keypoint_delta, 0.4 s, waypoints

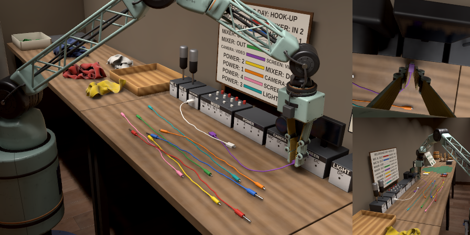R 407 630 1132, 8 100 6, 54 0 -84, 19. Base. Camera 686, 0 40 92, 100 -1 0

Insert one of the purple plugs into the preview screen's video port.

R502500502507500491497500507 B500500500
